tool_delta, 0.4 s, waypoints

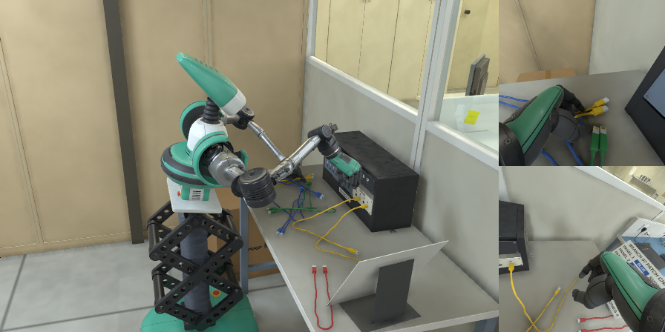R 351 728 1463, 9 98 19, 90 1 -45, 14, tips 15 26 124, 15 68 126, 6 44 74, -10 40 66, -21 39 59. L 263 1001 2082, 58 78 21, 31 3 -95, 16, tips 15 -26 125, 15 -69 126, 7 -43 74, -10 -40 66, -21 -39 60. Base. Camera 1776, 0 41 91, 100 0 0

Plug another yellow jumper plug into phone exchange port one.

R501500500500500500501t500500500i500500500m500500499r500500500l500500500 L510498487500499500498t500500500i500503499m500500499r500500500l500500499 B500500500
